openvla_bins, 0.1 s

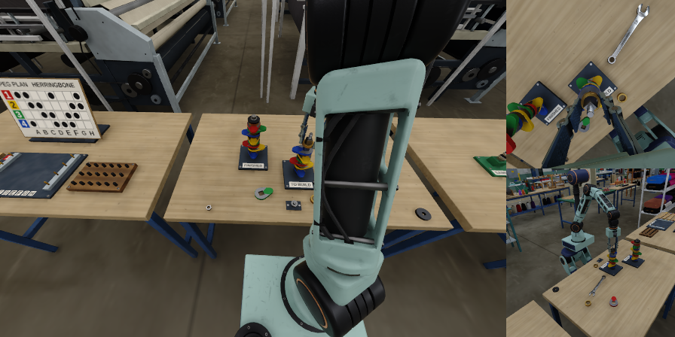R 210 -106 641, 0 63 78, 84 42 -34, 40. Base. Camera 1487, 0 -62 -78

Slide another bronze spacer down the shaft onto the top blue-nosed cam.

128 131 132 128 128 128 68 128 128 128
